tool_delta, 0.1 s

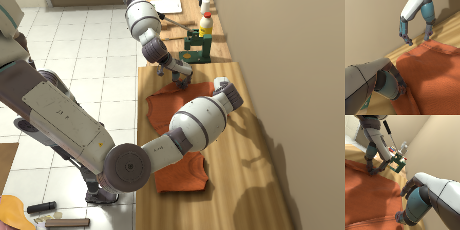R 206 854 741, 11 97 22, 11 -23 97, 50, tips 21 23 153, 30 93 155, 6 93 155. L 44 899 860, 0 100 2, -97 0 -24, 0, tips 20 -55 151, 28 -65 154, 6 -61 154. Base. Camera 922, 0 80 60, 100 0 0

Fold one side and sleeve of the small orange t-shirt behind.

R485508516500497502501t500500500i500500500m500500500 L500500504500500500501t505475489i501518492m501508496 B500500500
